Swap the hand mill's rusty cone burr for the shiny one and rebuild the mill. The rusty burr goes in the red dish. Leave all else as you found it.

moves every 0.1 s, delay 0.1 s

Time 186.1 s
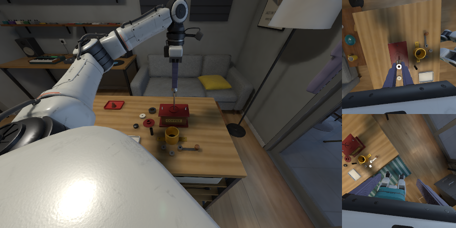C542 R563520274500600500569500427128e572470201 L504567375500600500499500400017e441527345 E547542

L500506501
L500505500
L500505500
L500505500
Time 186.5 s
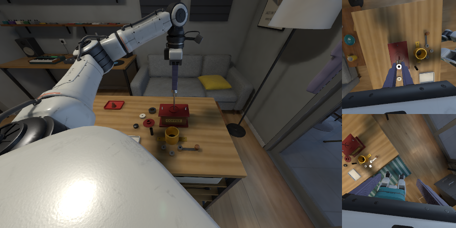C542 R563520274500600500569500427128e572470201 L504570375500600500499500400017e441528345 E547542

L500505500
L500504500
hold
L500504500
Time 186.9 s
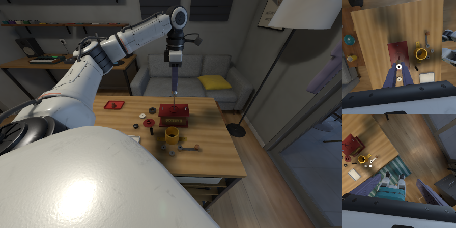C542 R563520274500600500569500427128e572470201 L504571376500600500499500400017e440528345 E547542

L500500501500500500500
L500500500
hold
hold
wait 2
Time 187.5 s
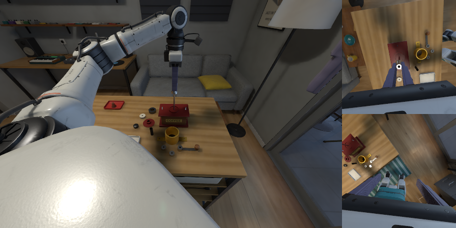C542 R563520274500600500569500427128e572470201 L504571376500600501499501400017e440528345 E547542

hold
L499501501499500500500
L498502502
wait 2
L499502499
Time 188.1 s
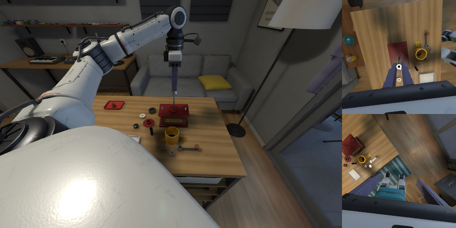C542 R563520274500600500569500427128e572470201 L504571376501600499499499400017e440528345 E547542

L500502497
hold
hold
L501500501
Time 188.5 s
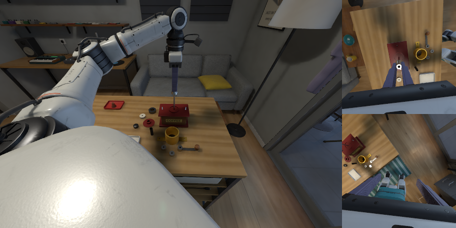C542 R563520274500600500569500427128e572470201 L504572375500600500499500400017e440528345 E547542

L502500503
hold
hold
L500499501
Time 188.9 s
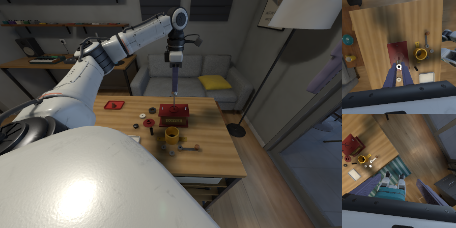C542 R563520274500600500569500427128e572470201 L505572376499600499499499400017e441528345 E547542

L499499500
hold
hold
L500500500
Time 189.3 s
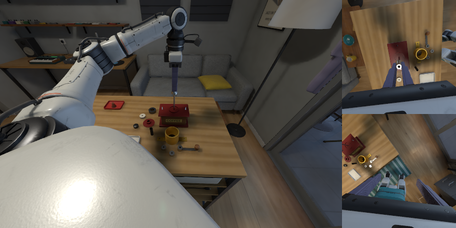C542 R563520274500600500569500427128e572470201 L504572376500600500499500400017e440528345 E547542

hold
L500502500
L500509500
L500518500
L500524500
L500526500
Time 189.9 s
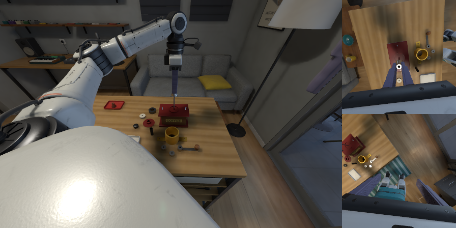C542 R563520274500600500569500427128e572470201 L504577375500600500499500400017e439531345 E547542

L500526500
L500527500
L500527500
L500526500
